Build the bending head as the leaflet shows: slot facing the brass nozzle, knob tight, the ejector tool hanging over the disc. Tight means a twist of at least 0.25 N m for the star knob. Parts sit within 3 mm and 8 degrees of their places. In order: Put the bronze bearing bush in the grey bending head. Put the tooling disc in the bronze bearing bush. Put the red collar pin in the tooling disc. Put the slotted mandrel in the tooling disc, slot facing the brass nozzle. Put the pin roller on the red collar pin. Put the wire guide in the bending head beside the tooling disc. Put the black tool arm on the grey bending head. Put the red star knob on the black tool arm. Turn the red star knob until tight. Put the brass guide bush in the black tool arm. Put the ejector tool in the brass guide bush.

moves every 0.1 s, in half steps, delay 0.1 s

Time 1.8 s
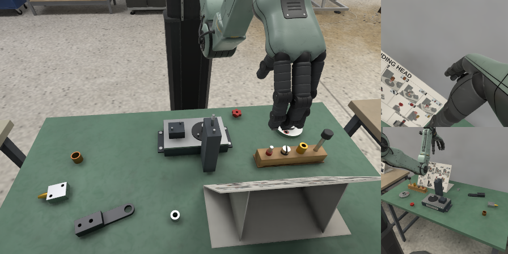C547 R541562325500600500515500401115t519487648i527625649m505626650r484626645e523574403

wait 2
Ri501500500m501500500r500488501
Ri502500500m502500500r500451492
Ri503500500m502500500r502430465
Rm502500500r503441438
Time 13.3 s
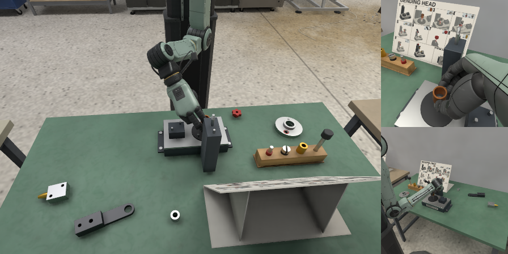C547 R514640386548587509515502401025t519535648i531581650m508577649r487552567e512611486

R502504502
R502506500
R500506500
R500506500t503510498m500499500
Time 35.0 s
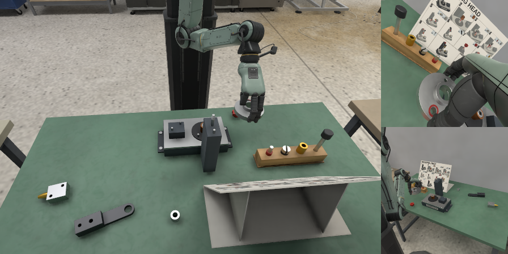C547 R557638400498600501502501400104t519496649i531619650m508618650r486552567e500610491

R435486478500538504500
R437486480500538502500
R437486480500538502500
R437486480500536502500
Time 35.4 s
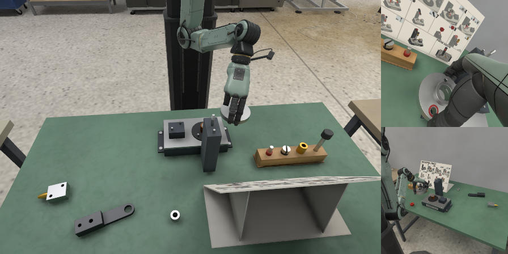C547 R543636395497600502473501404104t519496649i531619650m508618650r486552567e502610490

R439488480500536502500
R441490482500538502500
R445492482500536504500
R449494484500534504500
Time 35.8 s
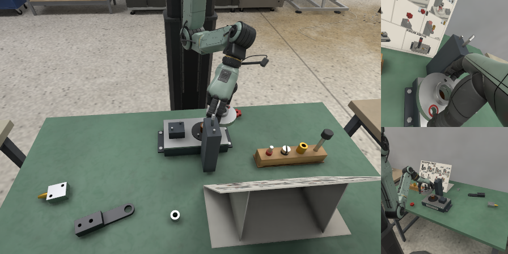C547 R529636391498600503447502415104t519496649i531619650m508618650r486552567e506610487

R454496486500530502500
R462498489500522502500
R470504491500514502500
R480512495
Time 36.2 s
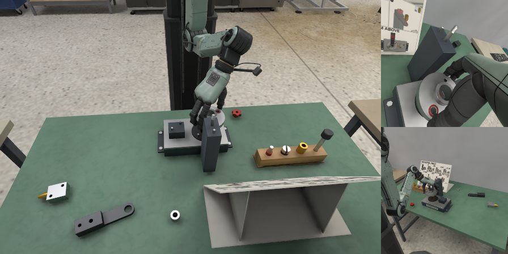C547 R519637387498600504429501429104t519496649i531619650m508618650r486552567e508611483

R490512498
hold
hold
hold
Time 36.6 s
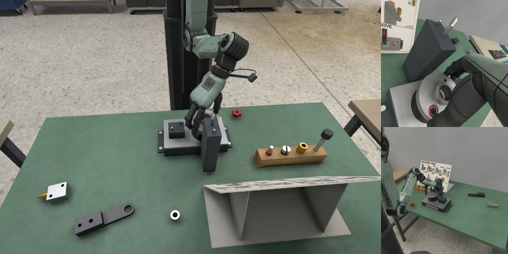C547 R516640386498600504427501431104t519496649i531619650m508618650r486552567e508611484

R500492502
hold
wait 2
R500492504498502498500
R500492506496502498500
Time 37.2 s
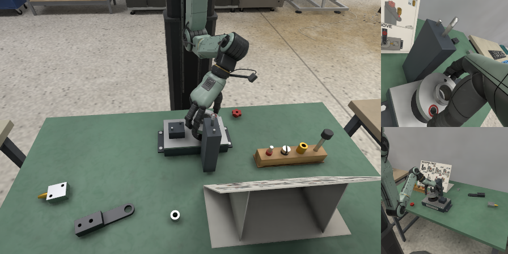C547 R516640386498600504427501431104t519496649i531619650m508618650r486552567e508611484

R500496508496500498500
R500498504496500498500
R500500502
R500502502
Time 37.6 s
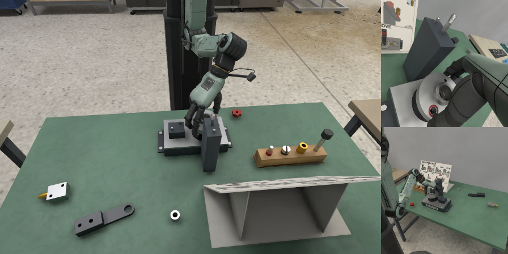C547 R516641387499600501427500432103t519496649i531619650m508618650r486552567e507611486

R500502502
R500498500
R500496500t503547498i496476503m502478499
hold
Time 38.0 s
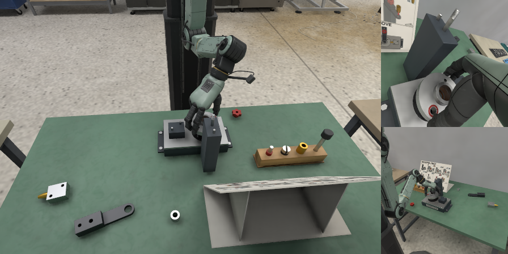C547 R516643387499600502427501432104t519496649i531619650m508618650r486552567e507611487

R500496502
R500500502
R500502502
R500502502
